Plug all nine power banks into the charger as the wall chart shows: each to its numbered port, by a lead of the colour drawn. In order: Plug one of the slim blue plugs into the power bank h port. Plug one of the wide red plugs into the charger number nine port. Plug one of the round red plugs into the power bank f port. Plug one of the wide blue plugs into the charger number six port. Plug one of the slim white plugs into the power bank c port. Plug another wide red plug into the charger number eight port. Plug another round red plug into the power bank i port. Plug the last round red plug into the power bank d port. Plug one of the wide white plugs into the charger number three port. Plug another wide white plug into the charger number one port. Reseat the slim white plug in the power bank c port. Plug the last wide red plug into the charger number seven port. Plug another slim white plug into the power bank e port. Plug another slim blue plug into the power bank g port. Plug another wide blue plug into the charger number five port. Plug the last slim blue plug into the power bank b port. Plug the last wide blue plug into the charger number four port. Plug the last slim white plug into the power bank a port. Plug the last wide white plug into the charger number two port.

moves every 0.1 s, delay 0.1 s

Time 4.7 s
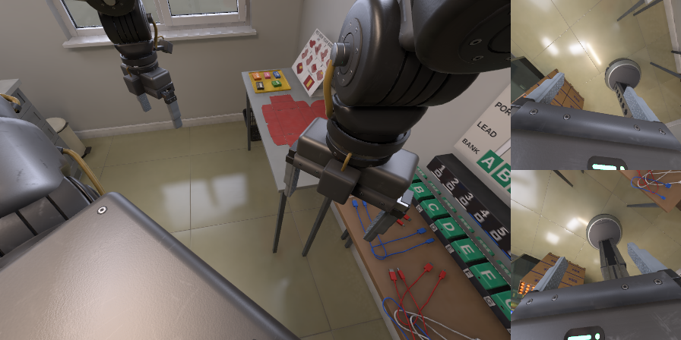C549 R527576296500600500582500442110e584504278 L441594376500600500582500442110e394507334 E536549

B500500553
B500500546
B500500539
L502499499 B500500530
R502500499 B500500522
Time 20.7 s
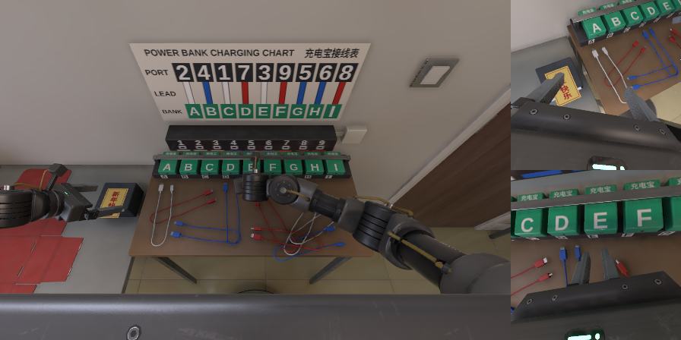C556 R491683362490582557598499518021e567628300 L393657331535579550582500443110e344571247 E500556

R468514508500503501500
R482508505500502501500e478493506
hold
hold
hold
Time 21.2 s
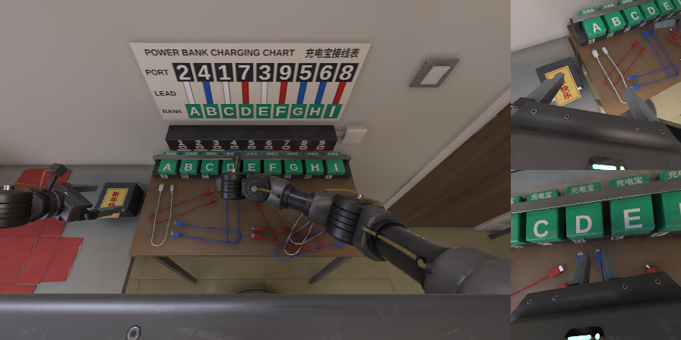C556 R482687364492582557599500514021e556625303 L393657331535579550582500443110e344571247 E500556

hold
hold
R500504499
R500509500
R500514499
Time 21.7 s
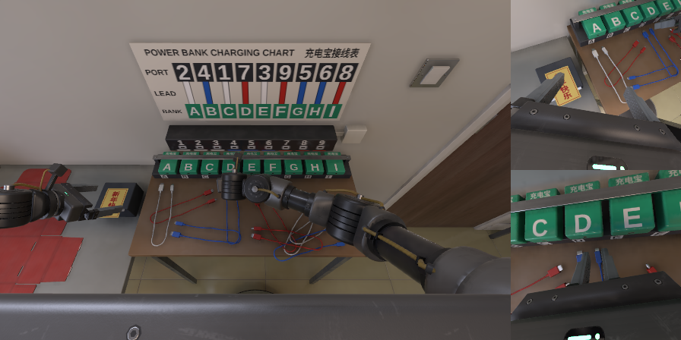C556 R482688364492582557599500514021e556625302 L393657331535579550582500443110e344571247 E500556

R500516500
R500516499
R500512500
R500507499
hold
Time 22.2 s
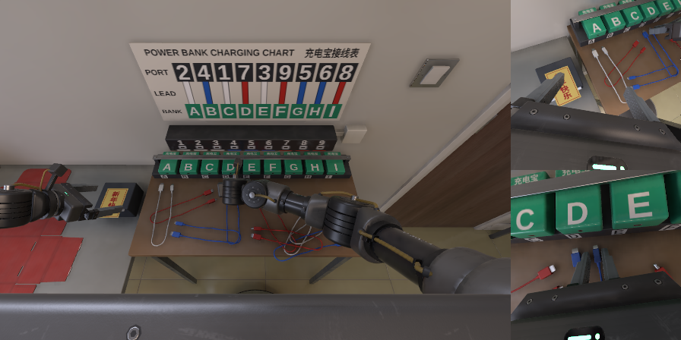C556 R482695364492582557599500514021e554626302 L393657331535579550582500443110e344571247 E500556

hold
R500500500500500500479
hold
hold
hold
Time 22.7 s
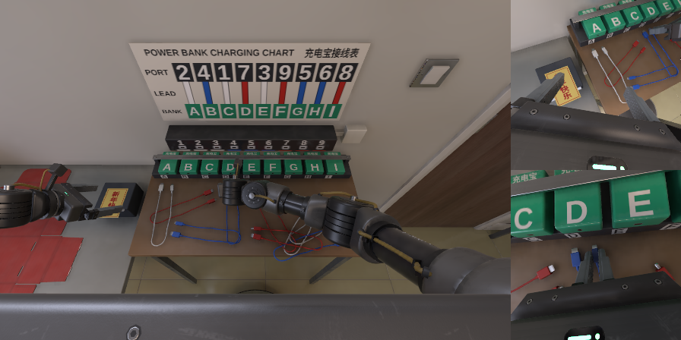C556 R482695364492582557599500514011e553626301 L393657331535579550582500443110e344571247 E500556

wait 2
R501493500
R503486500
R511479500500501500500
R521477499500502500500
R534477498500502500500
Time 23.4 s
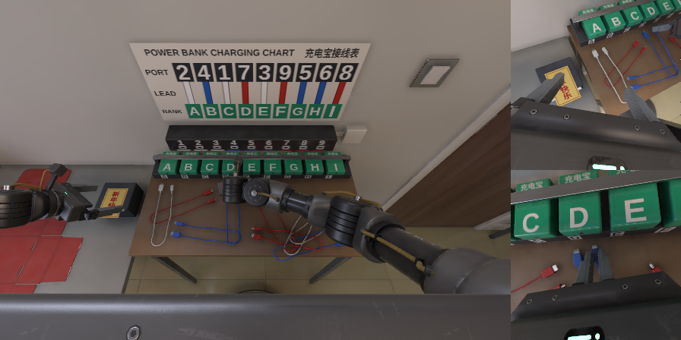C556 R483690364492582557599500514011e557626302 L393657331535579550582500443110e344571247 E500556

R544481498500502500500
R553486498500503500500
R556490498500503500500e547505488
R558495497500503499500
R558498497500503499500
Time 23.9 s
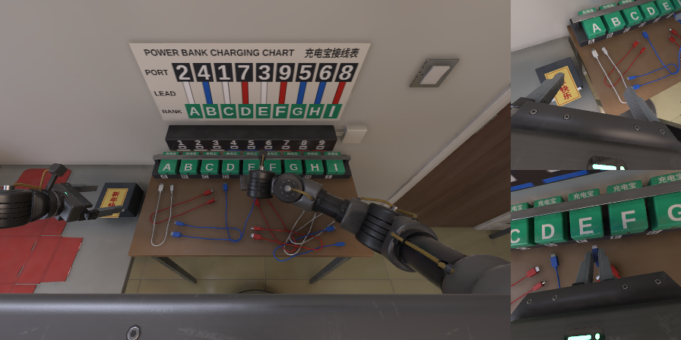C556 R504682363494582557599501510011e577630297 L393657331535579550582500443110e344571247 E500556

R559500496500504500500
R558499497500503500500
R558500497500503500500
R557501498500503500500e538496480
R556504498500503500500e537493482
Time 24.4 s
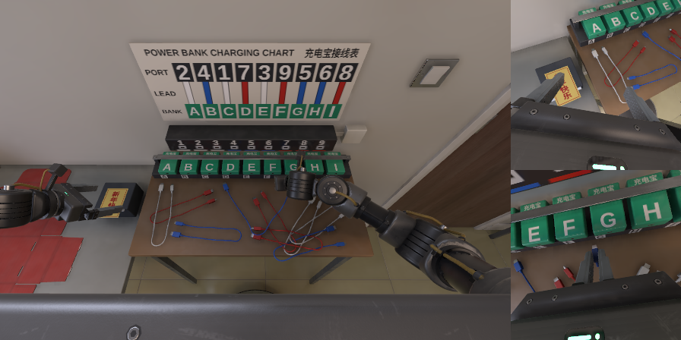C556 R533681361497582557600500505011e598631287 L393657331535579550582500443110e344571247 E500556

R553506499500503500500e534491485
R543509503e525492489
R531509508500502500500e515492497
R518508512
R508506513
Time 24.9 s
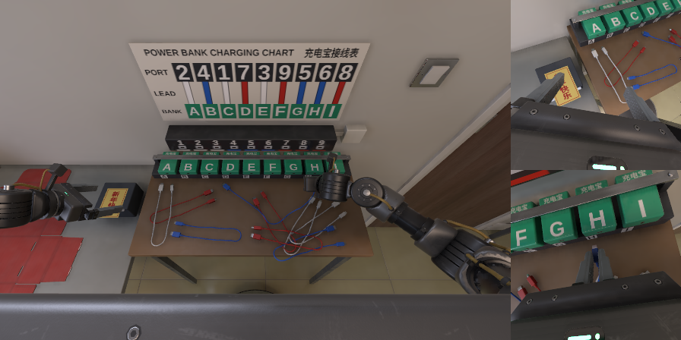C556 R555684362499582557600500501011e612627281 L392657331535579550582500443110e343571248 E500556

R501503509
hold
hold
R501500499
hold
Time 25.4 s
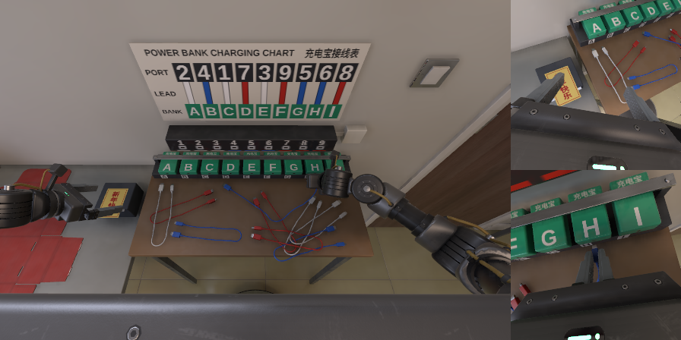C556 R557686366500582557600500500011e612626282 L393657331535579550582500443110e344571247 E500556

R500500501
R500500504
R500500506
R500500506
R500499505
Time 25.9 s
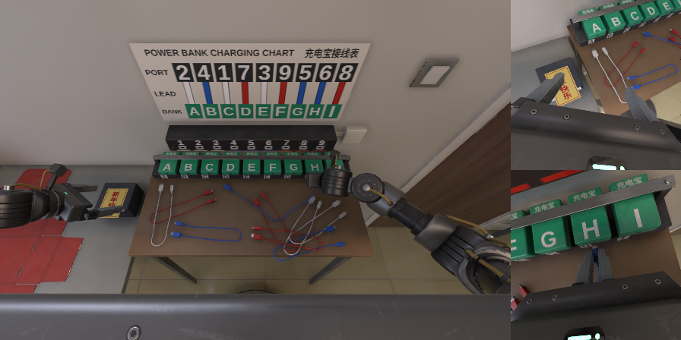C556 R558686367500582557600500500011e611626283 L393657331535579550582500443110e344571247 E500556

R501500505
R501500506
R500500508
R500500510
R500500510
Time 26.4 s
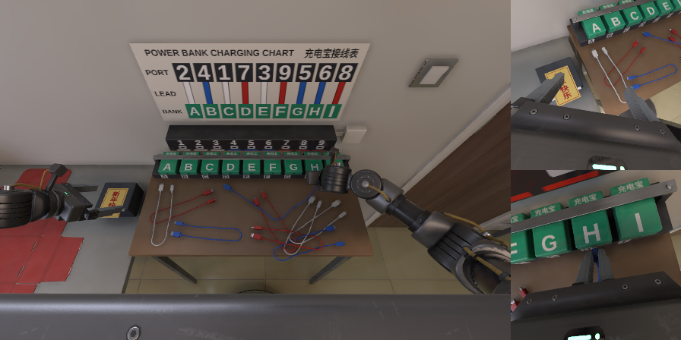C556 R558686369500582557600500501011e610626285 L393657331535579551582500443110e344571248 E500556

R500500510
hold
R500500504
R500500499
R500500497
